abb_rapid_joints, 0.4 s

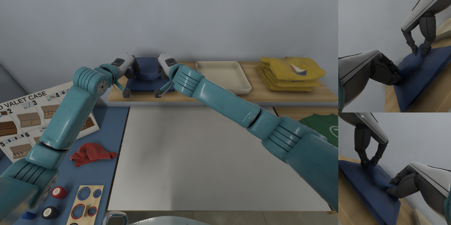R joints 56 12 -62 85 0 -49 55, 619 27 403, 55 20 -81, 76 28 58, 4, tips 17 33 125, 22 52 126, 5 52 127. L joints 34 19 -25 97 20 -47 12, 618 131 403, 55 -20 -81, -77 27 -58, 2, tips 15 -34 125, 22 -51 126, 3 -52 126. Torso joints 519. Base. Head 0 50. Camera 96 0 772, 65 0 -76, 0 -100 0
T_ROB_R: MoveAbsJ [55.5,12.5,-62.1,85.2,-0.2,-49.4,54.6], vmax, fine, tool0;
T_ROB_R: g_MoveTo 3.7;
T_ROB_R: Set_thumb [16.5,33.2,125.2];
T_ROB_R: Set_index [22.4,51.7,126.1];
T_ROB_R: Set_middle [5.2,52.2,126.7];
T_ROB_L: MoveAbsJ [33.9,18.5,-24.7,97.0,19.5,-46.6,11.8], vmax, fine, tool0;
T_ROB_L: g_MoveTo 2.3;
T_ROB_L: Set_thumb [15.4,-34.1,125.5];
T_ROB_L: Set_index [22.4,-51.1,125.9];
T_ROB_L: Set_middle [3.1,-51.6,125.5];
Set_torso [519.1];
Set_base [0.0,0.0,0.0];
Set_head [0.0,49.7];

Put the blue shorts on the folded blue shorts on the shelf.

T_ROB_R: MoveAbsJ [53.8,13.2,-62.3,88.8,-0.6,-52.3,54.7], vmax, fine, tool0;
T_ROB_R: g_MoveTo 0.0;
T_ROB_R: Set_thumb [18.1,63.5,112.3];
T_ROB_R: Set_index [19.5,32.0,116.4];
T_ROB_R: Set_middle [4.9,41.3,120.0];
T_ROB_L: MoveAbsJ [31.2,19.2,-24.5,100.8,18.5,-48.6,12.9], vmax, fine, tool0;
T_ROB_L: g_MoveTo 0.0;
T_ROB_L: Set_thumb [18.3,-64.5,112.7];
T_ROB_L: Set_index [19.3,-32.3,116.8];
T_ROB_L: Set_middle [4.4,-42.4,120.6];
Set_base [-0.1,-0.2,0.0];
Set_head [-0.1,49.5];
